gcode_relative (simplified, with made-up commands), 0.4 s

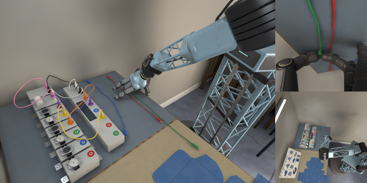R 579 -99 10, 28 -40 -87, 94 31 16, 4, tips 0 -17 158, 30 107 171, 0 11 160, -30 100 174. Base. Camera 756 662 612, -22 -76 -61, -97 21 9

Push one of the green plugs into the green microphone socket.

G91 G1 X1.4 Y-8.0 Z49.6 A4.0 B-1.6 C-3.3 S0.0
M100 (thumb) 0.0 2.1 -0.9
M100 (index) 0.0 -4.1 2.7
M100 (middle) 0.0 -2.0 -1.8
M100 (ring) 0.0 -1.5 0.6
